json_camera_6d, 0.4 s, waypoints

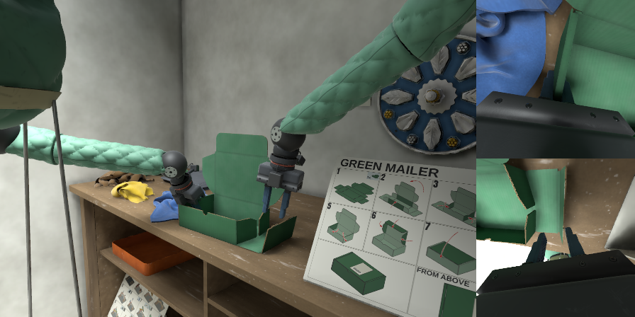R 96 139 872, -14 96 24, 88 24 -42, 38. L -138 189 1116, 30 81 50, 77 10 -63, 9. Base. Camera 379, 1 -99 -15
{"right": {"position": [0.096, 0.139, 0.872], "rotation": [0.461, -0.150, 0.874, 0.875, 0.237, -0.421], "gripper": 0.038}, "left": {"position": [-0.138, 0.189, 1.116], "rotation": [0.563, -0.575, 0.594, 0.768, 0.100, -0.632], "gripper": 0.009}, "base": [0.000, 0.000, 0.000]}

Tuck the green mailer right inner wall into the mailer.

{"right": {"position": [0.111, 0.148, 0.867], "rotation": [0.654, -0.105, 0.749, 0.741, 0.290, -0.606], "gripper": 0.038}, "left": {"position": [-0.140, 0.193, 1.117], "rotation": [0.561, -0.592, 0.579, 0.765, 0.102, -0.636], "gripper": 0.008}, "base": [0.000, 0.000, 0.000]}
